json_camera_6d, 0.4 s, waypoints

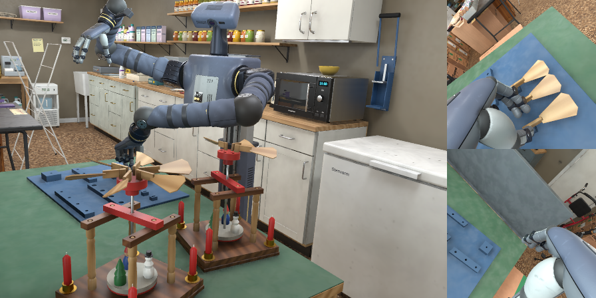R -463 -319 1392, -5 97 24, -66 15 -74, 96, tips 15 -12 123, 21 106 124, 4 106 125, -13 107 122, -28 104 102. L -306 70 1307, -5 97 25, 68 21 -70, 19, tips 15 -30 124, 24 -64 125, 6 -64 125, -10 -40 66, -21 -39 59. Base. Camera 466, 5 -97 -24
{"right": {"position": [-0.463, -0.319, 1.392], "rotation": [0.753, 0.199, -0.627, -0.656, 0.150, -0.740], "gripper": 0.096, "thumb": [0.015, -0.012, 0.123], "index": [0.021, 0.106, 0.124], "middle": [0.004, 0.106, 0.125], "ring": [-0.013, 0.107, 0.122], "little": [-0.028, 0.104, 0.102]}, "left": {"position": [-0.306, 0.070, 1.307], "rotation": [0.732, -0.132, 0.668, 0.679, 0.213, -0.702], "gripper": 0.019, "thumb": [0.015, -0.030, 0.124], "index": [0.024, -0.064, 0.125], "middle": [0.006, -0.064, 0.125], "ring": [-0.010, -0.040, 0.066], "little": [-0.021, -0.039, 0.059]}, "base": [0.000, 0.000, 0.000]}

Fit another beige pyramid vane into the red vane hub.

{"right": {"position": [-0.463, -0.319, 1.392], "rotation": [0.753, 0.199, -0.627, -0.656, 0.150, -0.740], "gripper": 0.096, "thumb": [0.015, -0.012, 0.123], "index": [0.021, 0.106, 0.124], "middle": [0.004, 0.106, 0.125], "ring": [-0.013, 0.107, 0.122], "little": [-0.028, 0.104, 0.102]}, "left": {"position": [-0.308, 0.093, 1.313], "rotation": [0.731, -0.130, 0.670, 0.681, 0.214, -0.701], "gripper": 0.019, "thumb": [0.015, -0.030, 0.124], "index": [0.024, -0.064, 0.125], "middle": [0.006, -0.064, 0.125], "ring": [-0.010, -0.040, 0.066], "little": [-0.021, -0.039, 0.059]}, "base": [0.000, 0.000, 0.000]}
